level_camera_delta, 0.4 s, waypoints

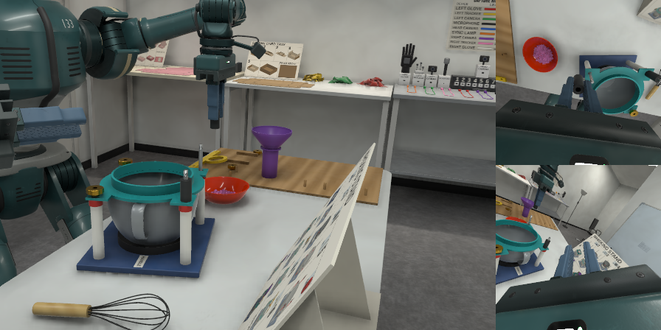R -216 132 579, 79 1 61, 44 -71 -55, 20. L -60 186 971, 0 100 1, -28 1 -96, 18. Base. Camera 439, 1 29 96, 100 -4 0

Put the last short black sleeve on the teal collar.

L470516467499503501482 B500500500
